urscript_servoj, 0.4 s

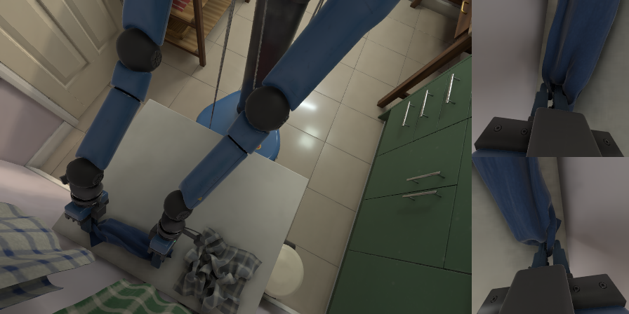R joints -1 40 37 -1 -39 -88, 781 -202 805, 62 0 -79, 79 0 62, 13. L joints -19 44 24 -35 -26 -45, 775 33 805, 74 0 -67, -67 0 -74, 13. Torso joints 678. Base. Camera 605 140 1521, -30 -6 -95, -45 89 8
servoj([-0.0241, 0.7005, 0.6433, -0.0245, -0.6785, -1.5278]) # right
rq_move(218) # right
servoj([-0.3337, 0.7684, 0.4191, -0.6058, -0.4491, -0.7854]) # left
rq_move(219) # left
set_torso([0.678])
set_base([0.000, 0.000, 0.0000])

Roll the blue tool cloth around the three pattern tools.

servoj([-0.0241, 0.7088, 0.6309, -0.0246, -0.6745, -1.5278]) # right
rq_move(199) # right
servoj([-0.3321, 0.7697, 0.4228, -0.6012, -0.4533, -0.7919]) # left
rq_move(200) # left
set_base([0.000, 0.000, 0.0002])
